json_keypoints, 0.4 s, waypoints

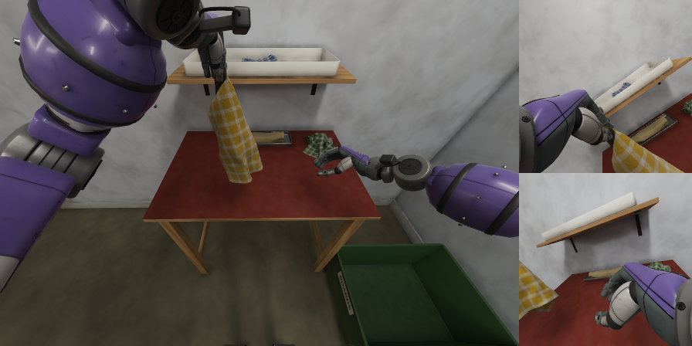R 501 -193 199, 8 80 -60, 99 -2 11, 28, tips 15 25 124, 21 68 125, 4 68 125, -13 69 122. L 515 84 465, 44 0 -90, -90 1 -44, 0, tips 14 -40 125, 22 -52 126, 3 -49 126, -12 -47 122. Base. Head 0 46. Camera 102 -1 582, 70 0 -72, 0 -100 0
{"right": {"points": [491.8, -288.8, 270.5, 477.3, -192.5, 196.3, 525.0, -193.3, 201.5], "thumb": [15.2, 25.1, 124.3], "index": [20.8, 68.3, 125.2], "middle": [3.7, 68.1, 125.0], "ring": [-12.7, 68.7, 121.7]}, "left": {"points": [462.1, 84.3, 573.1, 505.9, 84.4, 460.9, 523.9, 84.3, 469.7], "thumb": [14.5, -39.5, 125.2], "index": [21.9, -52.4, 126.1], "middle": [2.8, -48.8, 125.9], "ring": [-12.2, -46.9, 122.1]}, "base": [0.0, 0.0, 0.000], "head": [-0.001, 0.799]}

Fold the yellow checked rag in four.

{"right": {"points": [490.7, -289.6, 262.1, 475.2, -192.1, 189.8, 523.1, -192.7, 194.8], "thumb": [15.3, 25.1, 124.3], "ring": [-12.7, 68.8, 121.7]}, "left": {"points": [463.1, 80.6, 575.9, 507.0, 80.4, 463.8, 525.0, 80.3, 472.6], "thumb": [17.9, -64.3, 114.8], "index": [19.6, -36.7, 119.2], "middle": [4.4, -40.9, 121.6]}, "base": [0.1, 0.0, 0.000]}
